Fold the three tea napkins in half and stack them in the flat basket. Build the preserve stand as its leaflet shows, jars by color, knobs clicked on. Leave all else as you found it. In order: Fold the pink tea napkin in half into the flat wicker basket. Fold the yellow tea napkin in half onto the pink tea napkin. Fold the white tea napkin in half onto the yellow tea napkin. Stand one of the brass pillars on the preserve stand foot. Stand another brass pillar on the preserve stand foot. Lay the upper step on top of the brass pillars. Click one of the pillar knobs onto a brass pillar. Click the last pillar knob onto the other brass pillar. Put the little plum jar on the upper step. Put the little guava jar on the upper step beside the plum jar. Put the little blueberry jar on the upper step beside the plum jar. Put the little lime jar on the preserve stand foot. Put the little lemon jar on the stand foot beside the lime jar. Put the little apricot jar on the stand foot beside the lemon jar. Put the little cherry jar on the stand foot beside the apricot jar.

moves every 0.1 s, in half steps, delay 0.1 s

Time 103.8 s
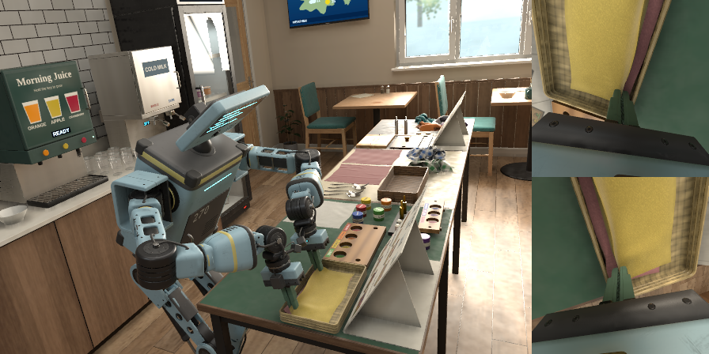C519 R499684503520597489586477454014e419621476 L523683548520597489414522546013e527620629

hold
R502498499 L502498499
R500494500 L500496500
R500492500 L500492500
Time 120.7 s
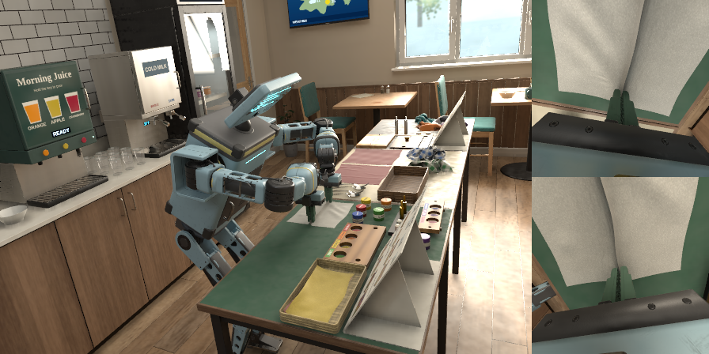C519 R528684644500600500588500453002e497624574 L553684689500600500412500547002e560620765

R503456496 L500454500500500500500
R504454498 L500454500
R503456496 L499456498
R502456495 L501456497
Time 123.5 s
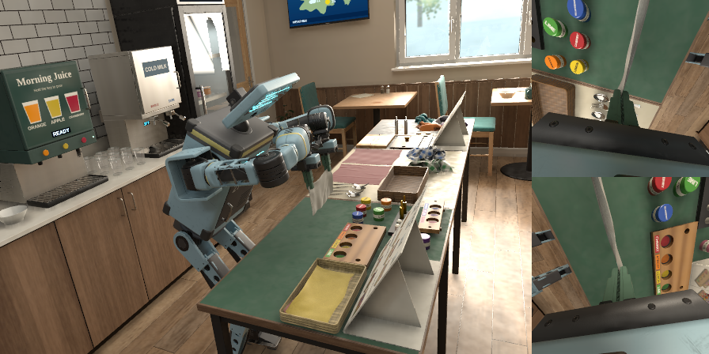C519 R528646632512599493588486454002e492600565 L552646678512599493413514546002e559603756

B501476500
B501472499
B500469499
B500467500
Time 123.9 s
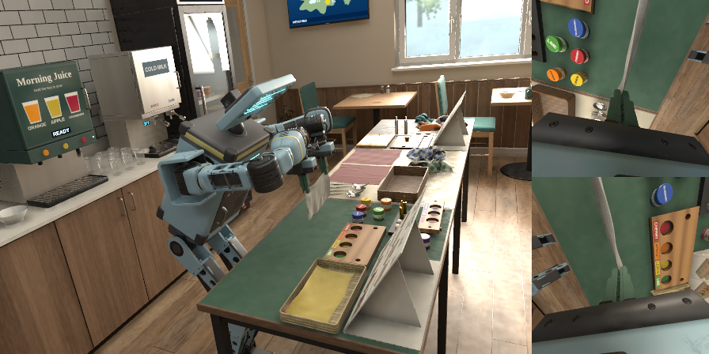C519 R522646621512599493588486454002e486600554 L547646667512599494413514547002e553603745

B500466500
B500465500
B501463500
B501462500
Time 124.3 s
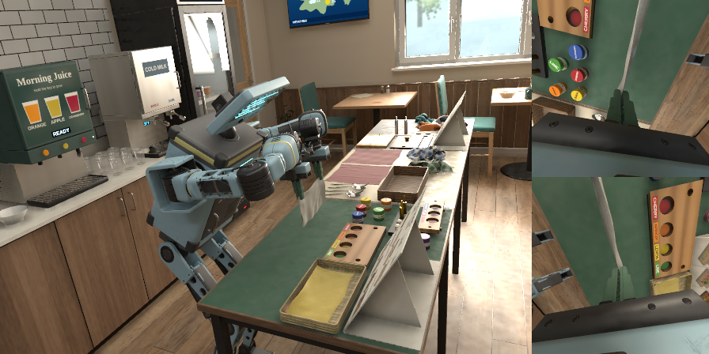C519 R515646608512599493588486454002e479600540 L539646653512599493413514547002e546603731

B500463499
B500464499
B501464500
B501466500
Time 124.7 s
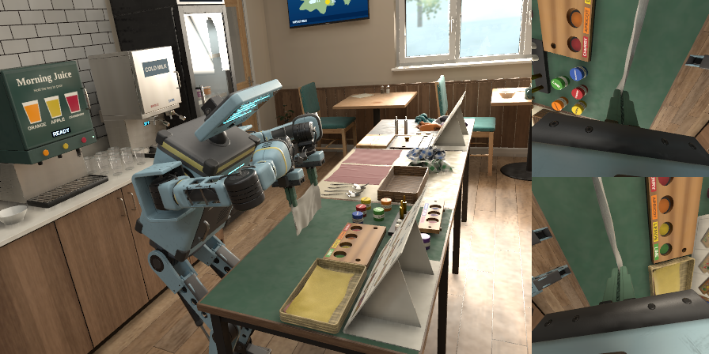C519 R507646593512599493588486454002e471600526 L532646638512599494413514547002e539603717

B500468500
B500471500
B500473500
B500476500
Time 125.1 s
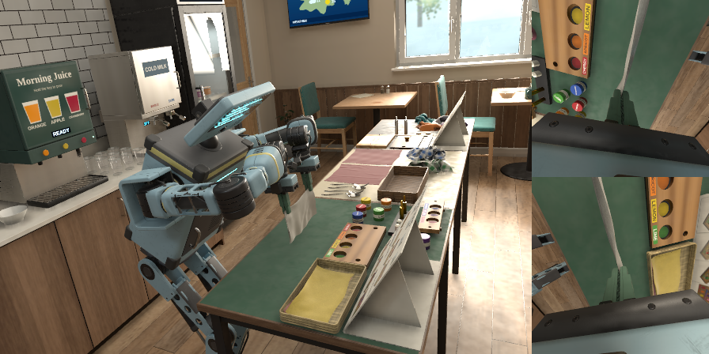C519 R501646581512599493588486454002e465600514 L526646627512599494413514547002e533603705

B500480500
B501484499
R501500502 B501488499
B500492500
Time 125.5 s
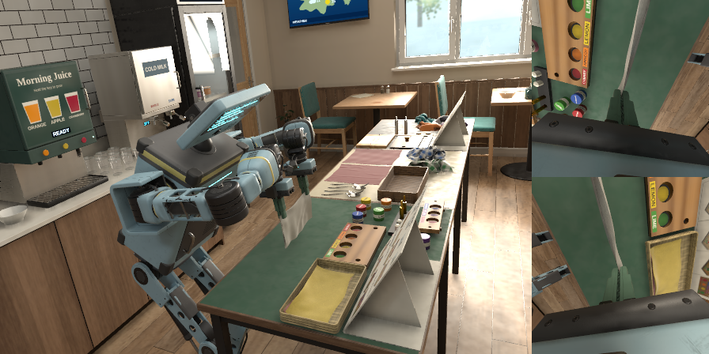C519 R498646574512599493588486454002e461600507 L522646619512599494413514547002e530603698

hold
hold
hold
hold
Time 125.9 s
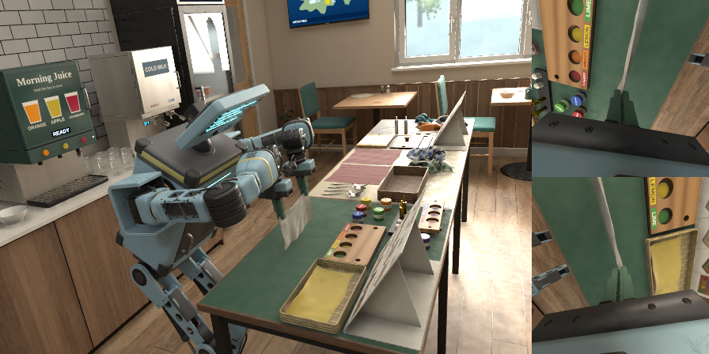C519 R498646574512599493588486454002e461600506 L522646619512599493413514547002e529603697

hold
hold
hold
hold
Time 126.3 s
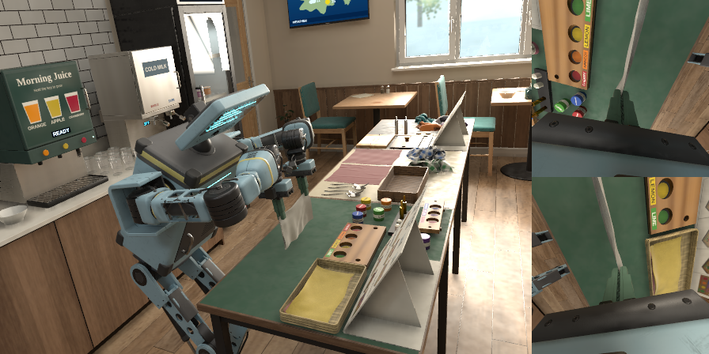C519 R497646573512599493588486454002e461600506 L522646619512599494413514547002e529603697

hold
hold
hold
R501500484499500498500 L501500484499500498500
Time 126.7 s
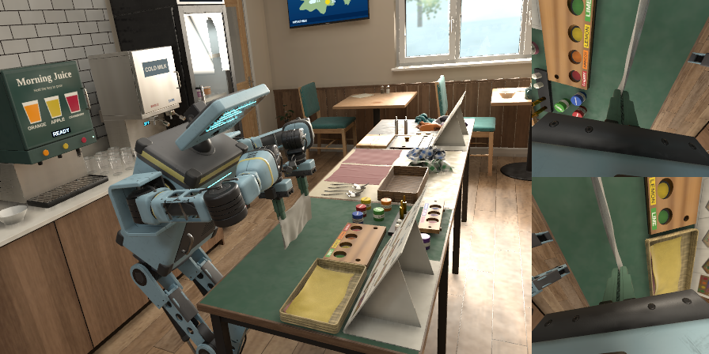C519 R497646573512599493588486454002e461600506 L522646619512599494413514547002e529603697

R502498465 L502498465498500496500
R503498446498500496500 L503498446498500496500
R504496435497500495500 L502496436497500495500
R504496430497500495500 L502496431497500495500
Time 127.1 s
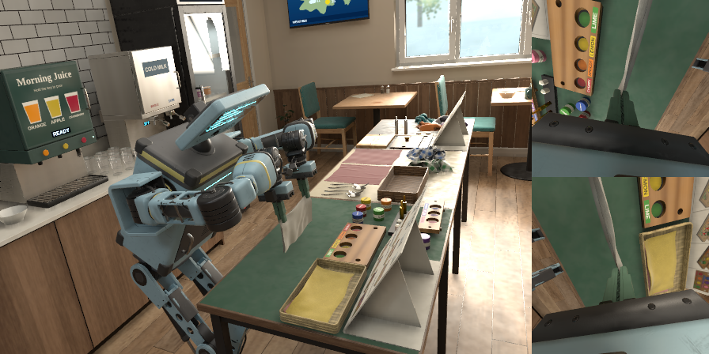C519 R498645563515599492587483454002e455601499 L522645608515599492413517546002e533602686

R504496430497500495500 L504496430497500495500
R504498430496500493500 L504498430496500493500e510490434
R504498430496500493500 L504498430496500493500e506488435
R506496431495500496500 L506496431496500493500e503488437
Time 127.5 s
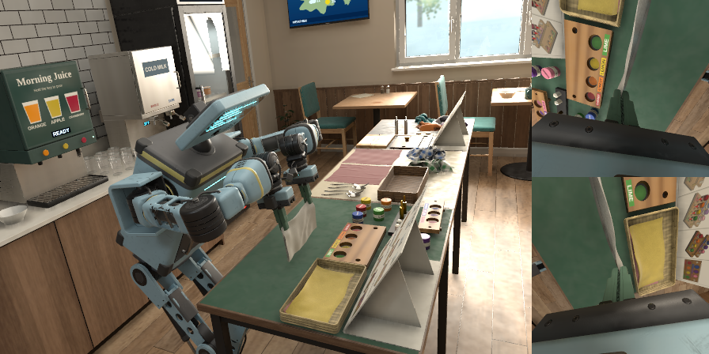C519 R499645547520598490586478454002e445602489 L523645593519598490414522546002e535600671

R507496433495500496500 L509496432495500496500
R512498433497500495500 L512498433495500496500
R516498433497500495500 L514498433497500495500
R520498435497500495500e466498479 L520498435496500493500
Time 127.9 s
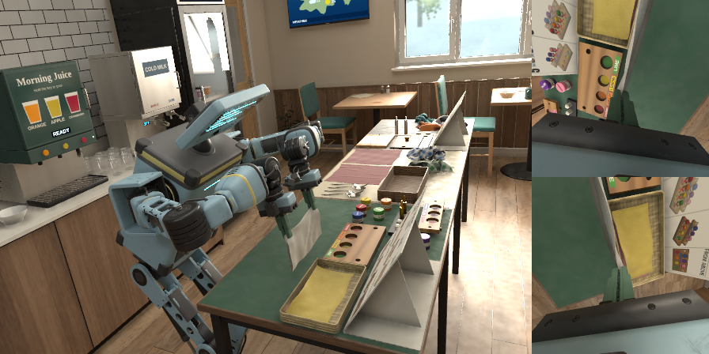C519 R501644532523597488585474455002e437603483 L526644578523597488415526545002e535599658

R523500436497500495500 L523500436496500493500
R525500437497500495500 L525500437497500495500
R530500437497500495500 L528500438497500495500
R532500436497500495500 L530500437497500495500
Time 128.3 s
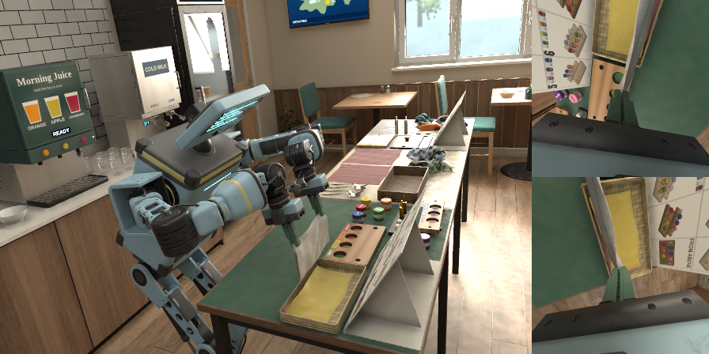C519 R507644518526595486584470456002e432604480 L531644564527595486416530545002e533599646

R531500438497500495500 L530500437495500496500e486498453
R531500438497500495500 L530500437494500494500e484496452
R530500437497500495500 L530498437496500493500
R530500437496500493500 L531500438497500495500
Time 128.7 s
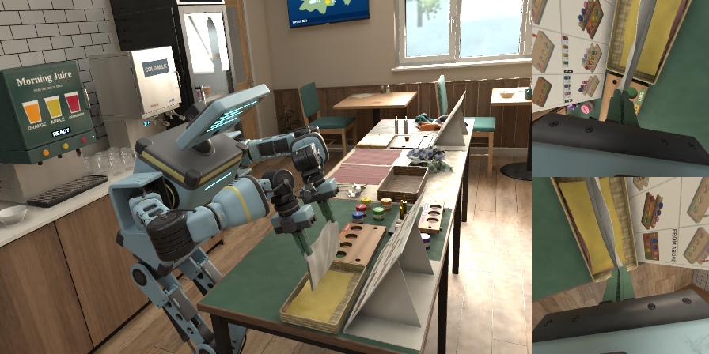C519 R514644504530594484583467456002e429606479 L538644550530594484417534544002e529599634

R532500440 L532502437497500495500
R533510446497500495500 L532510445497500495500
R533522455 L531520456
R531532470e512510505 L531532468
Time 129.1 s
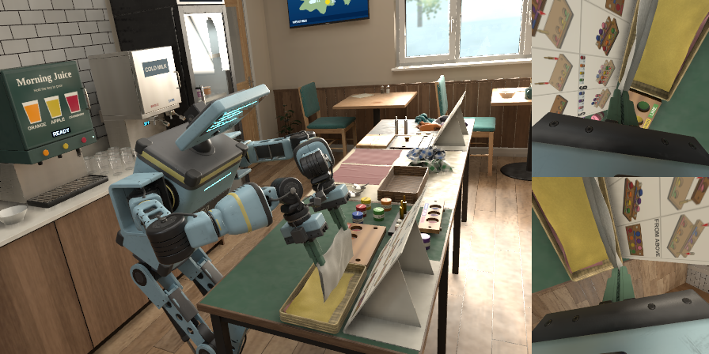C519 R521646491533593483582463457002e430608479 L545646538533593483418537543002e524602623

R528534481e515506508 L527536479
R519528490 L519528490499500498500
R511518494 L512516496
R504510498 L504510498
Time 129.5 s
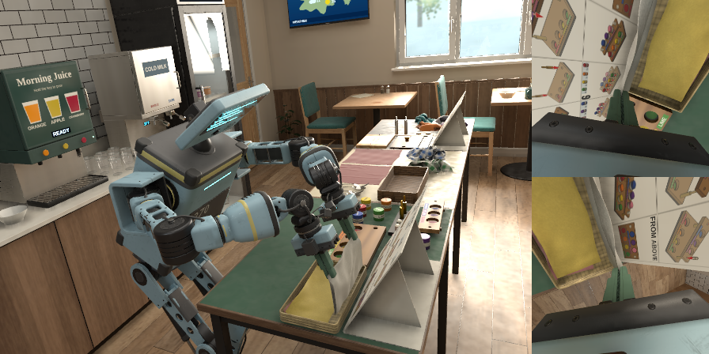C519 R525653488533593483582463457002e433610480 L550652535533593483418537543002e523605620

hold
hold
hold
hold
